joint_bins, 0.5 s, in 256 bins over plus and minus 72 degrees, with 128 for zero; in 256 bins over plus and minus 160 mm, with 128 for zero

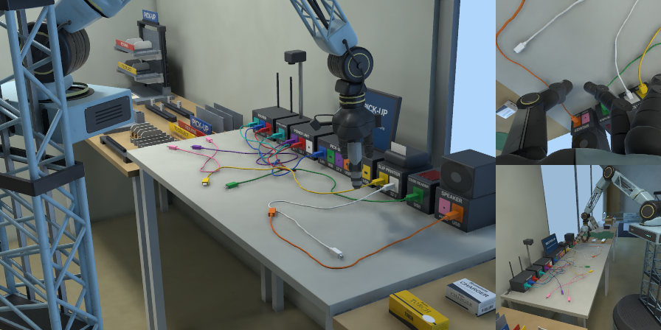R joints 63 48 13 102 -21 28 -60, 466 -553 134, 4 -6 -100, 91 41 1, 20, tips 0 -23 176, 30 125 157, 0 20 178, -30 124 157. Torso joints 634. Base. Camera -932 -1194 705, 78 53 -33, 55 -83 -4

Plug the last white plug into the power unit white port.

133 126 112 140 144 116 158 33 128 128 128 128 128 128 128 128 128 128 128 128 128 128 128 128
